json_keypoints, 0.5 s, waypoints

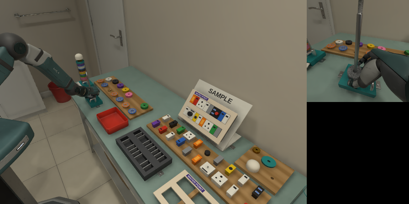R 130 663 47, -40 43 -81, 73 68 0, 35, tips 15 12 124, 15 81 126, 6 43 74. Base. Camera 762 -243 718, -19 79 -58, 98 22 -1
{"arm": {"points": [178.1, 612.1, 144.4, 110.3, 644.5, 46.8, 150.5, 682.3, 47.0], "thumb": [14.9, 12.2, 124.5], "index": [14.9, 81.4, 125.5], "middle": [6.2, 43.3, 73.6]}, "base": [0.0, 0.0, 0.000]}

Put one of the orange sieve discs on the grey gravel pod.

{"arm": {"points": [190.4, 609.2, 169.8, 122.8, 639.9, 71.1, 165.4, 679.2, 71.2], "thumb": [14.9, 10.2, 124.5], "index": [14.9, 83.4, 125.5], "middle": [6.2, 43.4, 73.1]}, "base": [-0.1, 0.0, 0.001]}
